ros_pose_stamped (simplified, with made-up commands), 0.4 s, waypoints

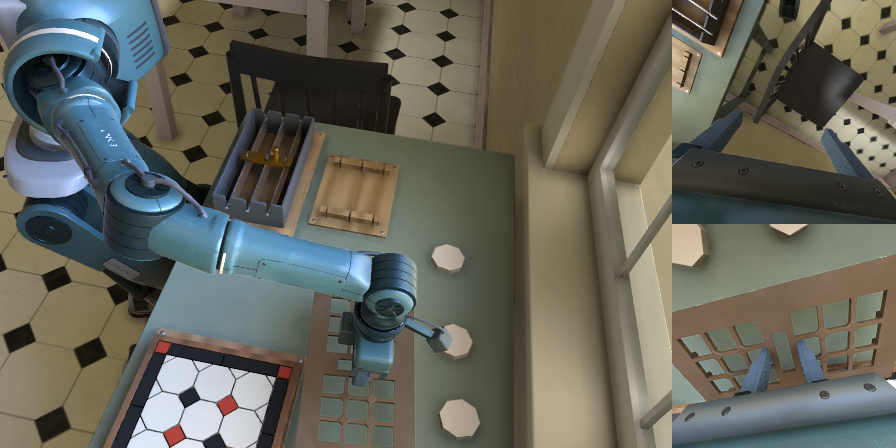R 442 -592 866, -10 2 -100, -21 -98 0, 36. L 515 194 1064, 0 0 -100, 0 100 0, 110. Base. Camera 318 -991 1658, 12 64 -76, 99 -13 4
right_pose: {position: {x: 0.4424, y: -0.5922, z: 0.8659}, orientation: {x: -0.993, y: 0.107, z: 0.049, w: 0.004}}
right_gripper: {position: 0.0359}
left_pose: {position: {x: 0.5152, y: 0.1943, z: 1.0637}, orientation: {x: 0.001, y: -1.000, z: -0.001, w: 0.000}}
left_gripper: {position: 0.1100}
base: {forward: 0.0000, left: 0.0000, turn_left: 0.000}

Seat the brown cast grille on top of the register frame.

right_pose: {position: {x: 0.4275, y: -0.5299, z: 0.9237}, orientation: {x: -0.993, y: 0.107, z: 0.049, w: 0.005}}
right_gripper: {position: 0.0002}
left_pose: {position: {x: 0.5145, y: 0.1950, z: 1.0635}, orientation: {x: 0.001, y: -1.000, z: 0.000, w: 0.000}}
base: {forward: 0.0003, left: 0.0000, turn_left: 0.000}
